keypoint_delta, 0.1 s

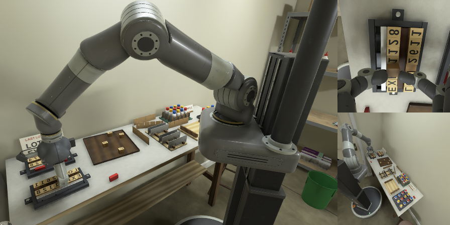R -375 517 541, -4 100 5, -64 -6 77, 18, tips 0 -23 158, 30 114 166, 0 18 160, -30 116 163. Base. Camera 571, 2 39 92, 100 -6 0

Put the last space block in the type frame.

R505501506489499496495500490t500501500i500505495m500498499r500500500 B500500500
